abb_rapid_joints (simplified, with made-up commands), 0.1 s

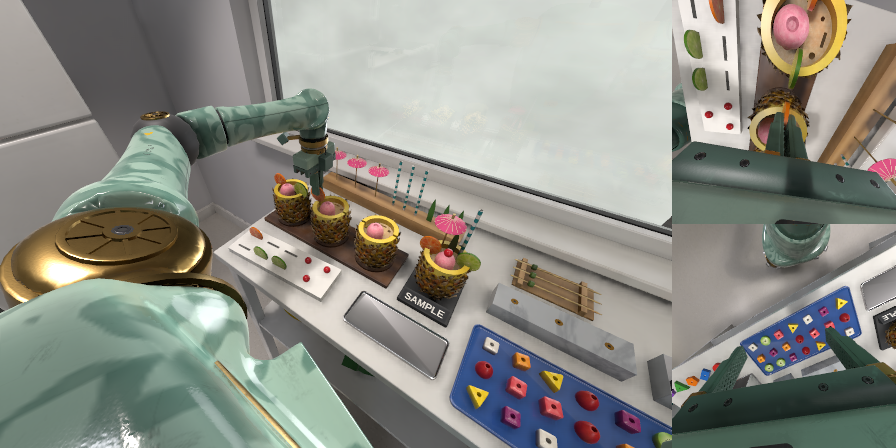R joints 108 45 -94 124 -114 108 -136, 375 -165 251, 0 1 -100, 0 100 1, 110. L joints 74 79 -71 83 120 -105 -38, 431 556 161, 1 0 -100, 96 26 1, 3. Torso joints 365. Base. Head 52 42. Camera 109 66 568, 46 58 -68, 78 -62 0
T_ROB_R: MoveAbsJ [108.4,45.4,-93.6,124.4,-114.1,108.2,-136.0], v10, fine, tool0;
T_ROB_R: g_MoveTo 110.0;
T_ROB_L: MoveAbsJ [74.4,79.2,-70.9,83.0,119.6,-105.0,-38.5], v10, fine, tool0;
T_ROB_L: g_MoveTo 3.5;
Set_torso [365.5];
Set_base [0.0,0.0,0.0];
Set_head [51.6,42.4];

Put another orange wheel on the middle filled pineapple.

T_ROB_L: MoveAbsJ [74.1,79.1,-70.9,82.8,119.3,-104.5,-38.8], v30, fine, tool0;
T_ROB_L: g_MoveTo 0.4;
Set_head [51.5,42.5];
